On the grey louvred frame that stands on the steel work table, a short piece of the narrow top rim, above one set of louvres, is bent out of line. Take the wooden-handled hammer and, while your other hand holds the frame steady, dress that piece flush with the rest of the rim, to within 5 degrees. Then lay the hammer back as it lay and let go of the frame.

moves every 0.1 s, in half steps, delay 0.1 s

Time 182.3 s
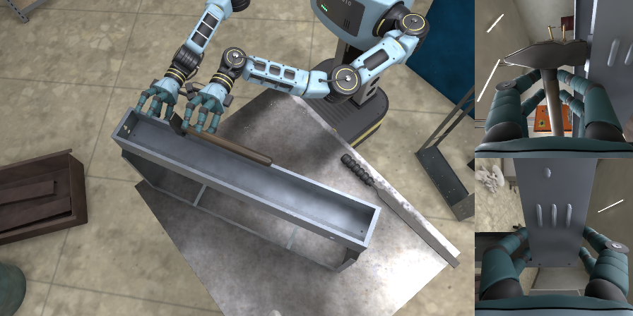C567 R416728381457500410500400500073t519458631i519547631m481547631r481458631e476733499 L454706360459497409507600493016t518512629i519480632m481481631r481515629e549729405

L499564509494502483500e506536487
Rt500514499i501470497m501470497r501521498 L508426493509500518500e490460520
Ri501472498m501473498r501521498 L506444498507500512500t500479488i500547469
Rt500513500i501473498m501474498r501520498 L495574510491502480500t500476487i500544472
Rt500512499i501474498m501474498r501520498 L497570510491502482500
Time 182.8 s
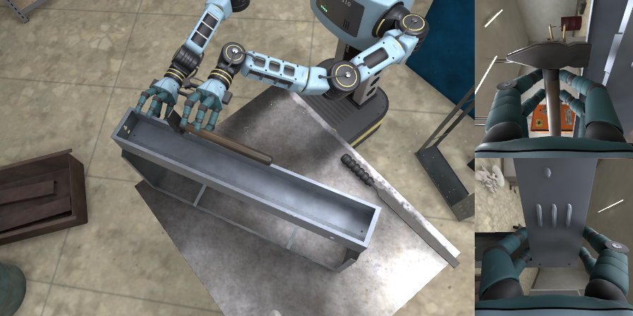C567 R416728381457500410500400500073t519458631i519547631m481547631r481458631e476733499 L454698360459497409502600496016t519512628i519480632m481481631r481515629e549726406

Ri501473498m501473498r501519498 L507428491509498518500e490462525
Ri501472498m501472498r501520498 L507426495511500517500i500548469e491458516
Ri501473498m501474498r501520498 L497562510492500484500i500544471e505526492
Rt500512500i501474498m501475498r501519498 L497592514490502478500t500475486i500543472m500542472
L505456496504500511500
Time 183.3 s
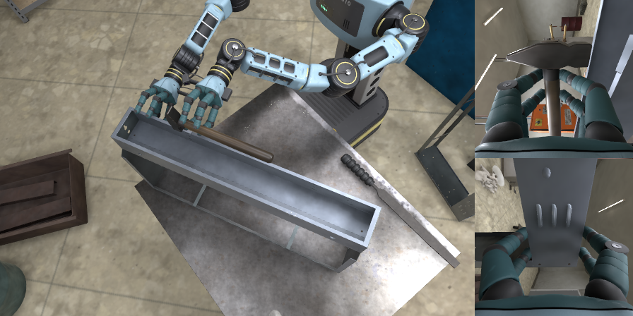C567 R416728382457500410500400500073t519458631i519547631m481547631r481458631e476733499 L454700360459497409504600495016t519512629i519480632m481481631r481515629e549726405

Rt500511500i501475499m501475499r501518499 L507408495510500522500i500547470m500543471
Ri501473498m501473498r501519499 L498530505497500491500e503512497
Rt500512499i501473498m501473498r501519498 L497600514489502474500i500543472
Rt500513499i501470497m501470497r501521498 L504490499501500502500
Rt500515499i501468496m501469496r501523497 L510398492511500526500
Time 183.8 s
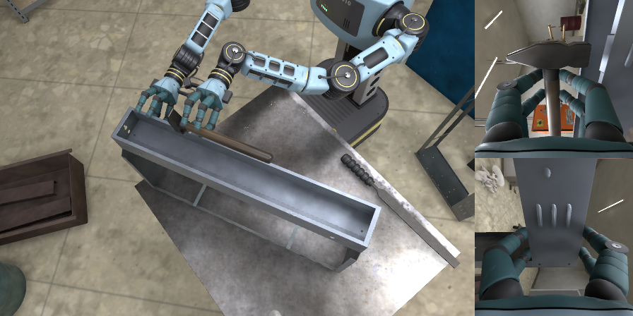C567 R416728382457500410500400500073t519458631i519547631m481547631r481458631e476733499 L453706361459497409509599493016t519512629i519480632m481481631r481515629e549730405

Ri501469496m501469496r501523497 L501502502499500498500t499478487i500547469e499504503
Rt500514499i501471497m501472497r501522497 L497602514489502474500i500543472e510550481
Rt500513499i501472497m501472497r501521497 L501524502498500494500e503510497
Ri501472498m501473498r501521498 L509398490511500526500
Ri501473498m501473498r501521498 L502474499505500507500i500547469
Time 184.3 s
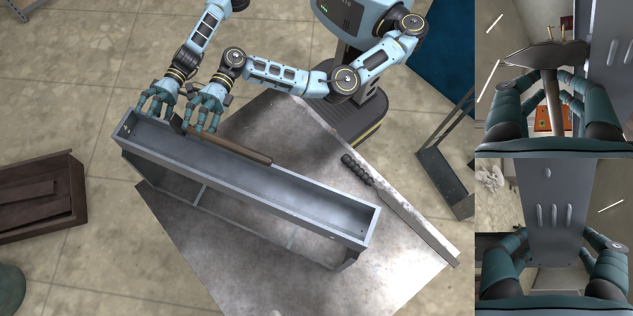C567 R416728382457500410500400500073t519458631i519547631m481547631r481458631e476733499 L454707361459497409509599492016t519509628i519477632m481481632r481515629e550730404

Rt500512499i501473498m501474498r501519498 L497594514489502474500i500543473e509548484
Ri501474498m501474498r501519498 L500550506495500487500e505524490
L509406490510498522500e489450529
L503448497509500512500t500479488i500548469e492472513
Rt500511500i501475499m501475499r501518499 L496584512490502478500t500476486i500543472r500463476e508540487
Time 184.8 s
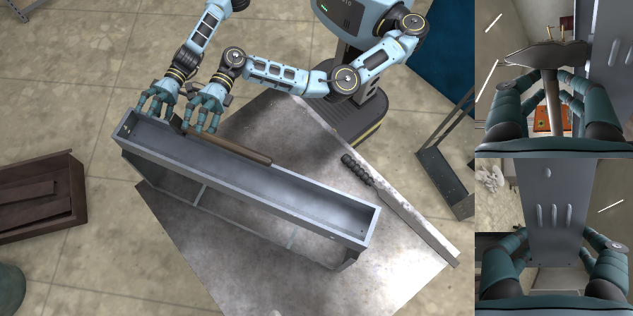C567 R416728381457500410500400500073t519458631i519547631m481547631r481458631e476733499 L454705360459498409507600495016t518512629i519480632m481481632r481515629e549729405

Ri501475499m501476499r501517499 L498580511491502480500e508540482
Ri501475499m501475499r501517499 L506430494506500517500e492462520
Ri501472498m501472498r501519499 L507414495512500521500t500479488i500548468
Rt500514499i501470497m501470497r501522498 L498548507493502488500i500544471
Rt500515499i501468496m501468496r501523497 L497602514489502474500i500543473
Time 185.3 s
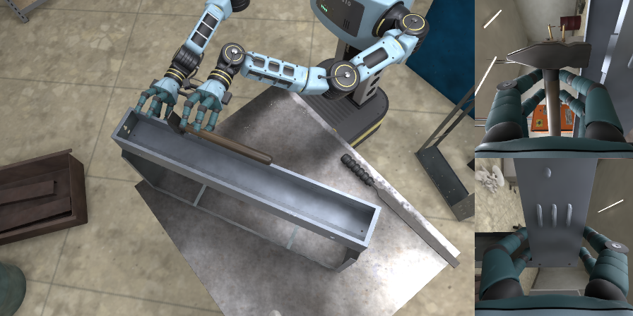C567 R416728381457500410500400500073t519458631i519547631m481547631r481458631e476733499 L454699360459498409503600496016t519512628i519480632m481481632r481515629e548726406

Ri501467496m501468496r501524497 L503484497501500504500
Ri501467496m501468496r501524497 L510390492514500527500t500477487i500545472r500462475
Ri501470497m501469497r501524497 L501492502500500500500i500547470e499496503
Ri501470497m501471497r501523497 L497610514487502471500i500543472e512550479
L499546504494500489500e507518489
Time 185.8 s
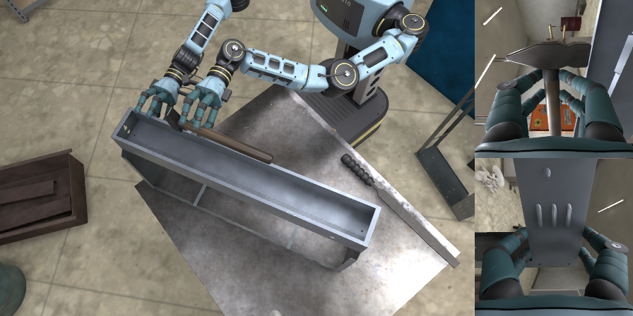C567 R416728382457500410500400500072t519458631i519547631m481547631r481458631e476733499 L454698360459498409502600497016t519512629i519480632m481481632r481515629e548726407

L509388488512498528500e487434534
Rt500514499i501470497m501469497r501523497 L506376494513500525500t499480488i500548468
Ri501471497m501471497r501522497 L503448503499502498500t500476486i500543472r500463475
L500528511491502480500
L498544505
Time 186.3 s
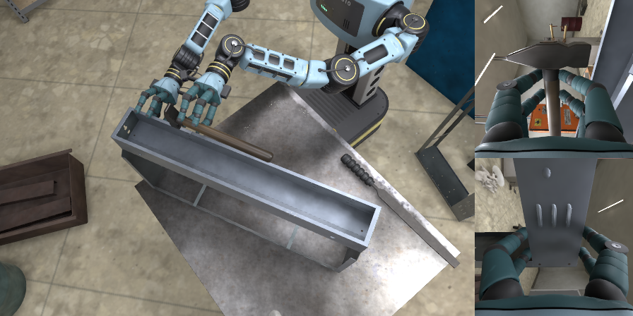C567 R416728382457500410500400500073t519458631i519547631m481547631r481458631e476733499 L454694360459498409501600498016t519512628i519480632m481481632r481515629e548723408

hold
Ri501472497m501472497r501522497 L501506504
hold
hold
Rt500513499i501472497m501472497r501521497 L511442502502500525500
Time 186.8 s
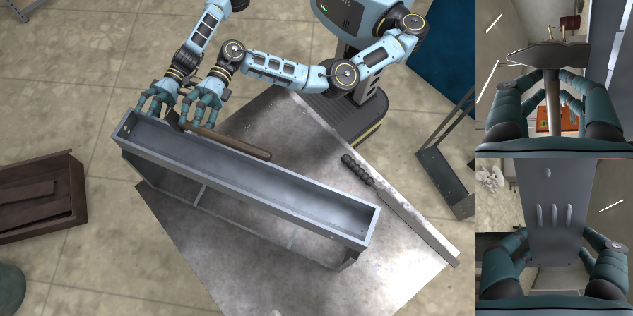C567 R416728381457500410500400500073t519458631i519547631m481547631r481458631e476733499 L453700360459498409510599493016t519512628i519480632m481481632r481515629e549726406

L517418505502500540500
L506532511487500511500e509530484
Ri501472498m501473498r501520498 L493660515476500475500e519582470
L496582506487500488500e508544482
L508432497507500521500e492466518
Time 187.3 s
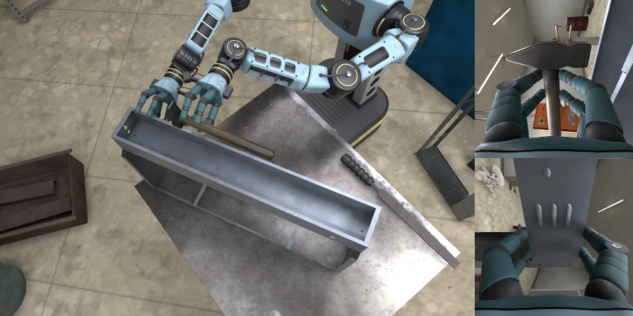C567 R416728382457500410500400500073t519458631i519547631m481547631r481458631e476733499 L454700362459491409502599489016t519512628i519480632m481481632r481515629e550729404

Rt500512499i501473498m501474498r501520498 L504470501505500507500
L495588508489500476500i500542474m500542472
Ri501472497m501473497r501520498 L499544504496500489500
Ri501471497m501472497r501520498 L509416495510500522500e490456520
Ri501473498m501473498r501520498 L504468499505500507500i500547470m500543471
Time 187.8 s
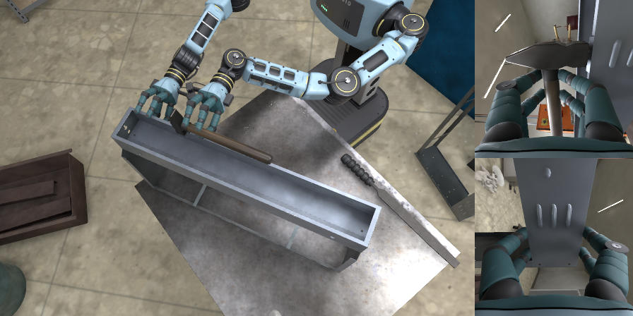C567 R416728381457500410501400500073t519458631i519547631m481547631r481458631e476733499 L454707362459489410507599485016t519509627i519477632m481481632r481515629e550732403

Ri501474498m501474498r501519498 L496584508490500478500i500543473m500543472
L499542504496500489500
L509414497510500522500e491460522
Rt500512500i501474498m501474498r501519498 L503468501505500507500t499478487i500547470m500543471e496484508
Ri501475498m501475498r501518498 L495584510490502478500i500543474m500543472e510534488
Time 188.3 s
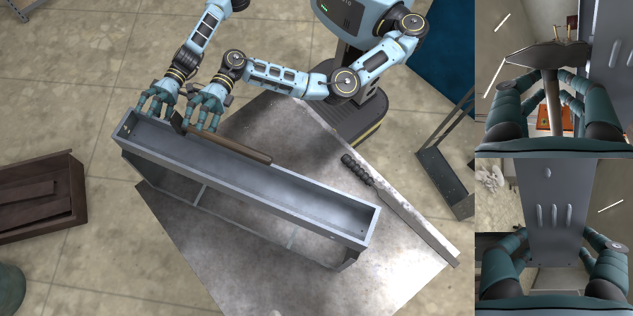C567 R416728381457500410500400500073t519458631i519547631m481547631r481458631e476733499 L454704361459491409504599488016t519512628i519480632m481481632r481515629e550731404

Rt500511500i501475499m501475499r501518499 L499542504496502489500e507518489
Rt500512499i501472497m501472497r501519498 L509414495510500522500e490454520
Rt500513499i501470497m501471497r501520498 L504468499505500507500i500547470m500544471e496488508
Ri501469497m501470497r501522498e501500497 L496586508490500478500i500543473m500543472e507540491
Ri501471497m501471497r501521498 L499542504494500489500e504526494
